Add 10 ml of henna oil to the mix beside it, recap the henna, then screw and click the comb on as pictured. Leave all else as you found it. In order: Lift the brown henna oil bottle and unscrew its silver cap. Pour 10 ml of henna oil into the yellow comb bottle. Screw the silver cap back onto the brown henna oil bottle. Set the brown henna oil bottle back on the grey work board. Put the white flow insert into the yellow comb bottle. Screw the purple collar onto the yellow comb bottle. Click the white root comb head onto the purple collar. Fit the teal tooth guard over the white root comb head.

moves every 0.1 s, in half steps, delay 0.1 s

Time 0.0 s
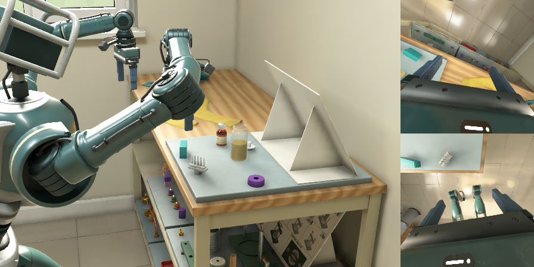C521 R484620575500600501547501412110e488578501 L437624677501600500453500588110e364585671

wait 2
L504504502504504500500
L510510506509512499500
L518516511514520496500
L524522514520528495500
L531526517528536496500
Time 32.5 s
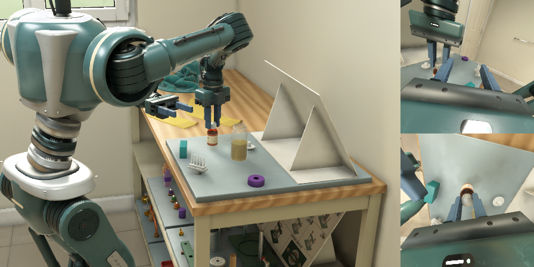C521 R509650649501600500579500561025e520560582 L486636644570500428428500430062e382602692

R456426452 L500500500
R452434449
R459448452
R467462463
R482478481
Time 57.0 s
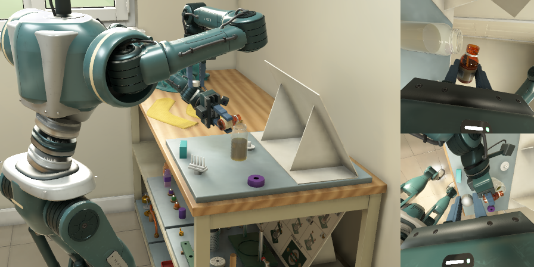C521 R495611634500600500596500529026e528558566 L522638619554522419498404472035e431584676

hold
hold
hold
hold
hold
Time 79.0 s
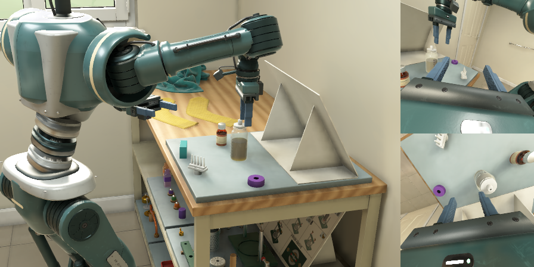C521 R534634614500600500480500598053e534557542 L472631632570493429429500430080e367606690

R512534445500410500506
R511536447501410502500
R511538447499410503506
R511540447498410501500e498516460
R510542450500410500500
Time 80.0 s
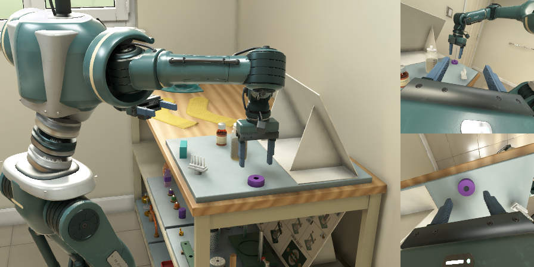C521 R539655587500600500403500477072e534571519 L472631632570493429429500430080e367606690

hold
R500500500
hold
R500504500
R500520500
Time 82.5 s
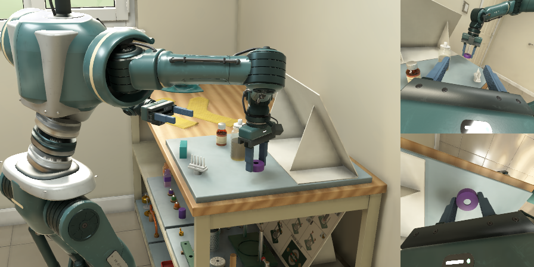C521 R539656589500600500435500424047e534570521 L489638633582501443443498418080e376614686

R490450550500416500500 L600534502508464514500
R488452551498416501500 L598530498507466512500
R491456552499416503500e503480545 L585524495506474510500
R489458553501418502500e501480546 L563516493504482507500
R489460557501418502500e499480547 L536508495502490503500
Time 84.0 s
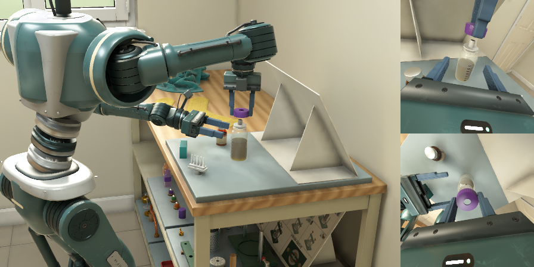C521 R531632629500600500599500485047e533563556 L520647632595515475474500403080e396633668

hold
L526504492
L551508484
L557508483501502502500
L546508487
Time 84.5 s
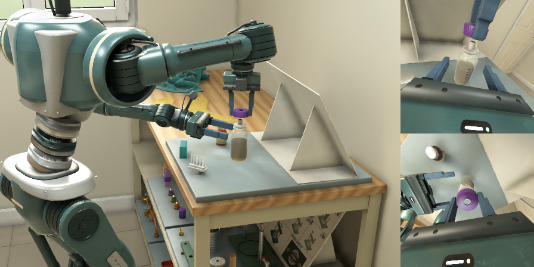C521 R530632629500600500599500487047e533563556 L525648631595515474474500403080e401633666

L536506491
R500500500 L526504492
L513502495
hold
hold
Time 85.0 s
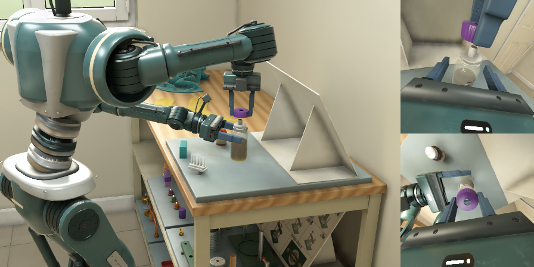C521 R531632629500600500599500487047e533563556 L534650628595516474473500404080e410631662

L498500501500500500471
hold
L500500500
hold
hold
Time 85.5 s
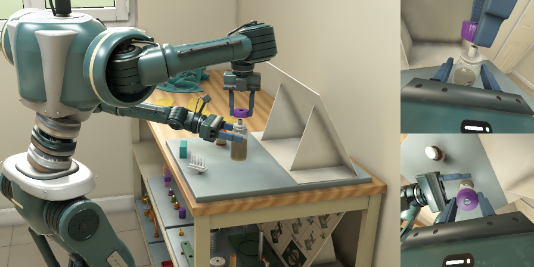C521 R531632629500600500599500487047e533563556 L534650628595516474473500404058e410631663

hold
hold
hold
hold
R498508501
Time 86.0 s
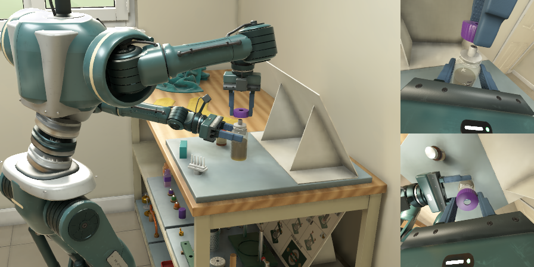C521 R531632629500600500599500487047e533563556 L534650628595516474473500404053e410631663

R497516499
R497524499
R499526498
R499526498
R500524500
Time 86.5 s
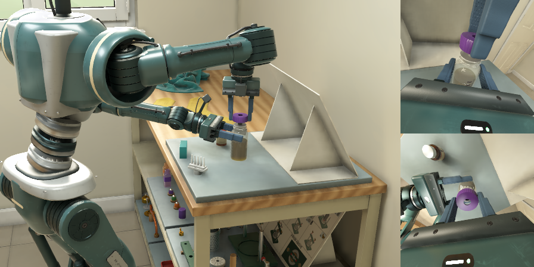C521 R530637629500600500599500487047e533565556 L534650628595516474473500404053e410631663

R498522501
R500516500500506500500
R500508500500544500500
R500506500500586500500e498492501
R500506500500604500500
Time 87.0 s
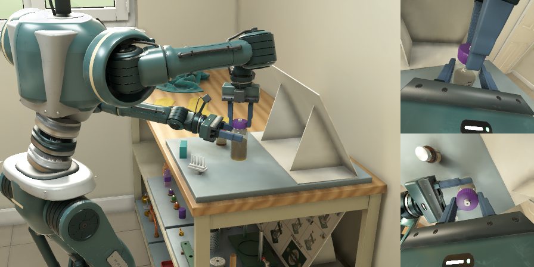C521 R530641629500600500596500474047e533567557 L534650628595516474473500404053e410631663

R500506500500606500500
R500506500502608499500
R500504500501608497500
R500504500499608498500e498490504
R500504500500608500500
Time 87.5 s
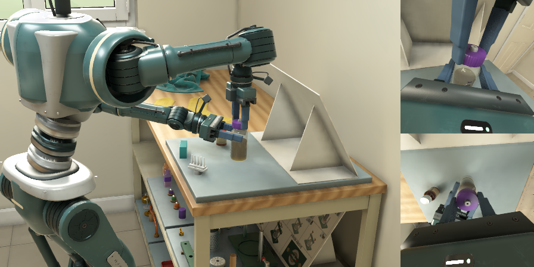C521 R530641629500600500531500405047e533566557 L534650628595516474473501404053e410631663

R500504500501606497500
R500504500501608497500
R500504500499608498500e498490504
R500504500499606498500
R500504500501608497500
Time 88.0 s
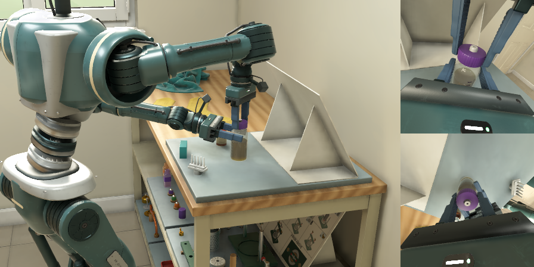C521 R530641629500600500437500423047e532563558 L534650628595516474473500404053e410631662

R502504499501606497500e496486505
R502504499499608498500
R500504500499608498500
R500504500499608498500
R500504500499608498500
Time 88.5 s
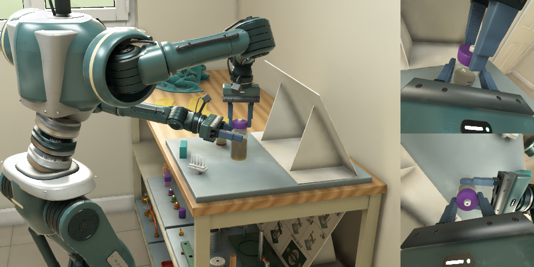C521 R530641629500600500401500512047e532560559 L534650628595516474473500404053e410631663

R502504499499608498500e493482508
R502504499499608498500
R500504500499608498500
R500504500499606498500e499500503
R500502500499606498500
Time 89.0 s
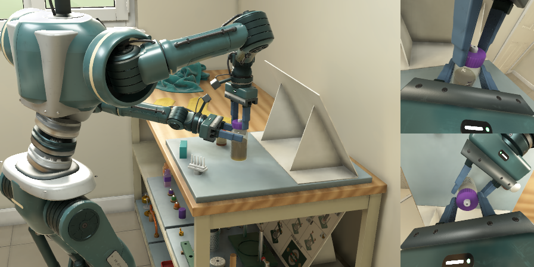C521 R530641629500600501458499591047e530557560 L534650628595516474473500404053e410631663

R502502499500606500500
R502502499500606500500
R500502500497606499500e501508502
R500502500497606499500
R500502500500604500500
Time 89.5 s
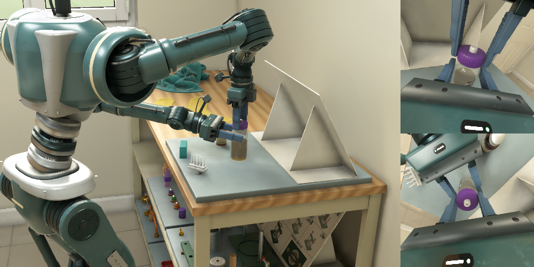C521 R530642629500600500553500585047e530557561 L534650628595516474473500404053e410631663

R500502500500586500500
R500502500500562500500
R500502500500534500500
R500502500498512501500
hold
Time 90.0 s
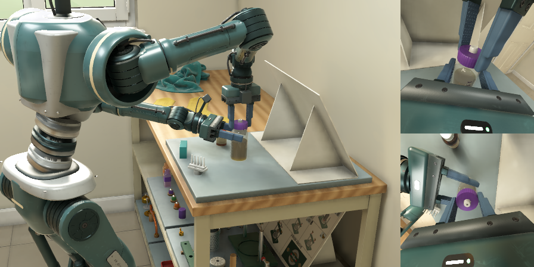C521 R530642629500600500595500532047e530555561 L534650628595516474473500404053e410631663

hold
hold
hold
hold
R499502498500500500510
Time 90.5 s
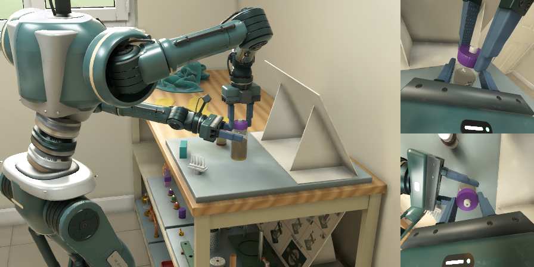C521 R530642629500600500595500530047e530555561 L534650628595516474473500404053e410631663

R499502498500500500509
hold
hold
hold
R501500502500472500500
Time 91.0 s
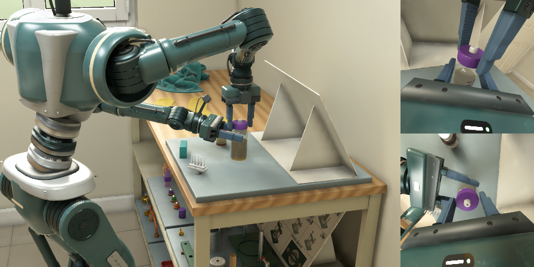C521 R530642629500600500595500530056e530555561 L534650628595516474473500404053e410631662

R501500502498428501500
R500500500499400503500
R500500500501392502500
R500500500501392502500
R500500500500394500500
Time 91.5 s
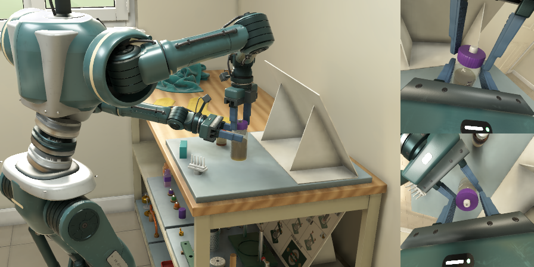C521 R530642629500600500556500583056e531559560 L534650628595516474473500404053e410631662

R500500500500392500500
R499500498500392500500
R500500500501394502500
R500500500499394503500e502508499
R500500500498394501500
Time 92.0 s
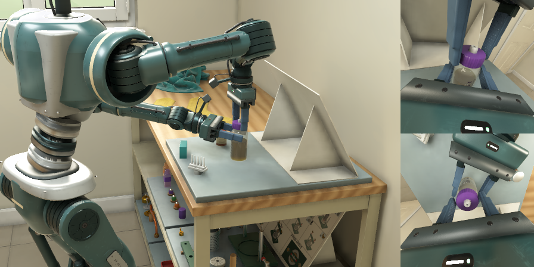C521 R530642629500600500460500591056e532562558 L534650628595516474473500404053e410631662

R500500500500392500500
R500500500501392502500
R500500500501394502500e502506499
R500500500500392500500
R500500500500392500500
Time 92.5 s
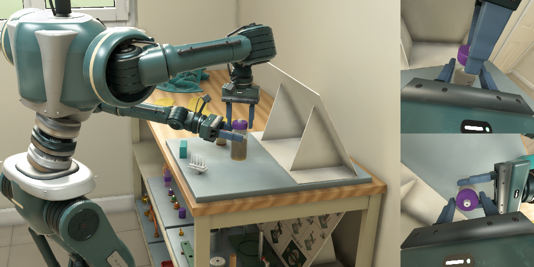C521 R530642629500600500403500524056e533564558 L534650628595516474473500404053e410631663

R500500500499392503500
R500500500499392503500
R500502500500392500500e501502497
R500500500500392500500
R501498502498392501500
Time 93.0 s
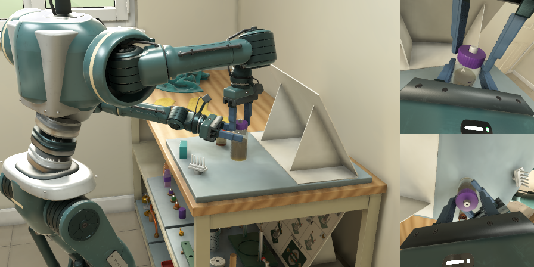C521 R530642629500600500436500423056e533566557 L534650628595516474473500404053e410631662

R500500500499394503500
R500502500501392502500
R500500500501394502500
R500500500498406501500e499500503
R500500500500426500488
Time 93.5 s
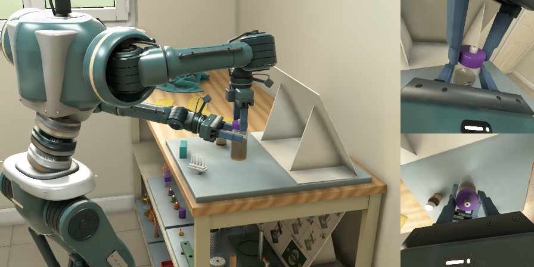C521 R530642629500600500523500403056e533569556 L534650628595516474473500404053e410631662

R500500500500452500500
R502500499500480500500
hold
hold
R500500500500528500496
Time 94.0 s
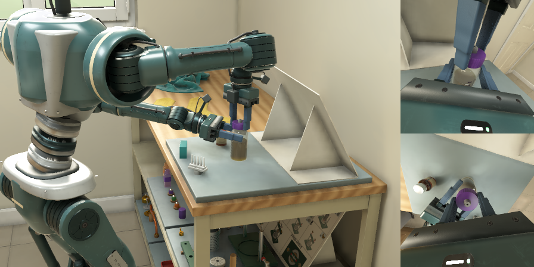C521 R530642629500600500565500424047e533569556 L534650628595516474473500404053e410631662

R500500500500572500500
R500500500499600498500
R500500500499606498500e498488504
R500500500499608498500
R500500500499608498500
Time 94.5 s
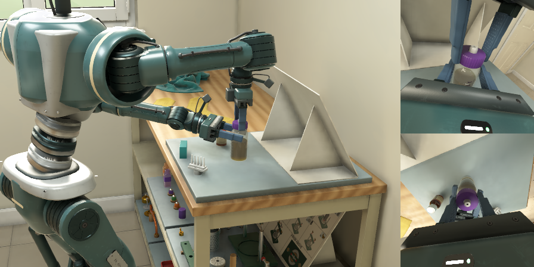C521 R530642629500600500515500401047e533568557 L534650628595516474473500404053e410631662

R500500500501606497500
R502500499501606497500
R502500499500608500500e498488501
R502500499499608498500
R500500500499608498500
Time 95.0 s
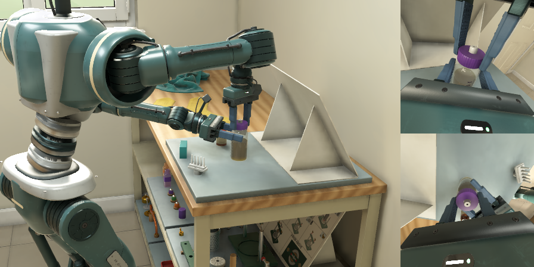C521 R530642629499600500418500443047e533566557 L534650628595516474473500404053e410631662

R500500500501608497500
R500500500499608498500
R500500500499608498500e497490506
R500500500499608498500
R499500498499606498500
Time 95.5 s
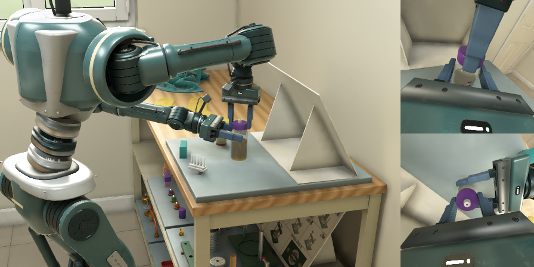C521 R530642629500600500409500541047e532564558 L534650628595516474473500404053e410631662

R499500498499606498500e497490506
R499500498499608498500
R500500500499608498500
R500500500500606500500e495484507
R500500500500608500500
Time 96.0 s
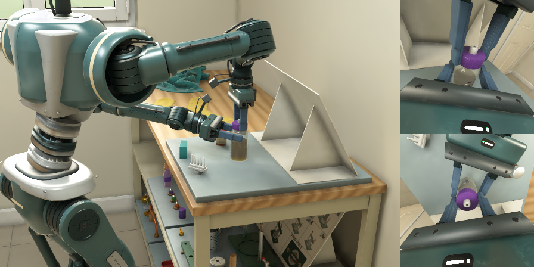C521 R530642629500600500486500599047e532562559 L534650628595516473473500404053e410631663

R500500500499608498500
R500500500499608498500
R500500500500608500500
R500500500500594500500
R500500500500574500500
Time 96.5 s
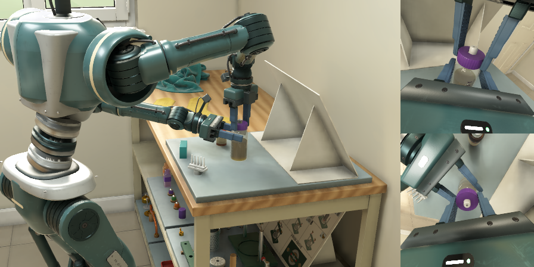C521 R530642629500600500577500564047e531558560 L534650628595516474473500404053e410631663

R500500500500548500500
R500500500500520500500
hold
hold
hold
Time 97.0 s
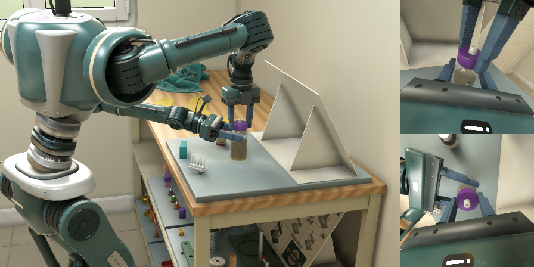C521 R530643629500600500595500531047e530557561 L534650628595516474473500404053e410631663

R500500500498500501510
R500500500498500501509
R500500500500500500500
hold
R500500500500490500500
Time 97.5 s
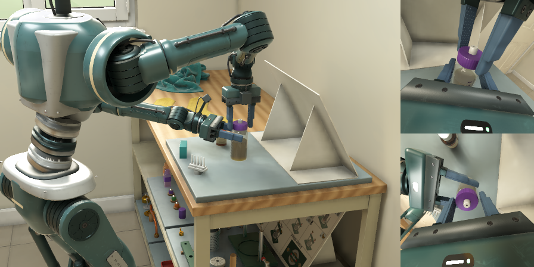C521 R530643629500600500595500530056e530557561 L534650628595516474473500404053e410631662

R500500500500450500500
R500500500500414500500
R500500500499398503500e502508496
R500500500499394503500
R500500500500394500500
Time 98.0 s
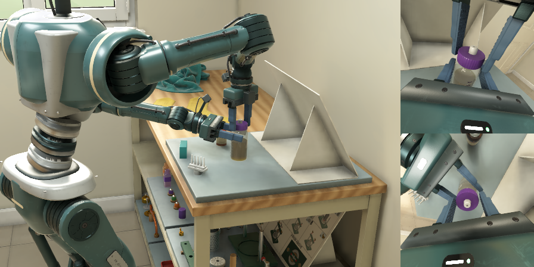C521 R530643629500600500566500575056e531559560 L534650628595516474473500404053e410631663

R500500500500394500500
R500500500501394502500
R500500500501394502500
R500500500500394500500
R500502500498394501500e500502500
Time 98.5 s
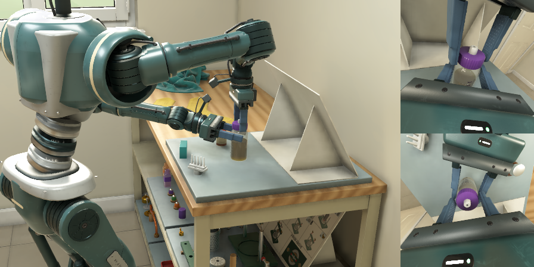C521 R530642629500600500471500596056e532562559 L534650628595516474473500404053e410631663

R500500500498394501500
R501500502501396502500
R500500500501394502500
R500500500500394500500
R498500501500394500500
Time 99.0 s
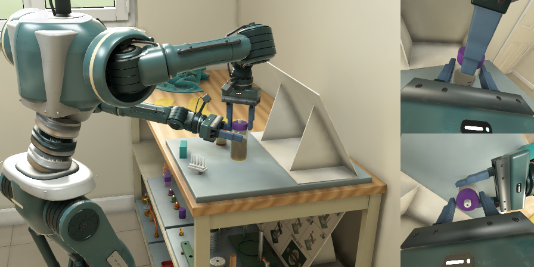C521 R530643629500600500404500528056e533564558 L534650628595516474473500404053e410631663

R500500500499392503500
R500500500499394503500e500502500
R500502500500394500500
R500500500500394500500
R500500500499396503500
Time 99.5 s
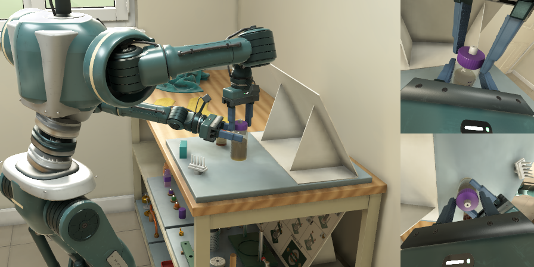C521 R530642629500600500426500433056e533566558 L534650628595516474473500404053e410631663

R500500500499394503500
R502500499500392500500
R500500500500394500500
R500500500499394503500e500500500
R500500500499394503500
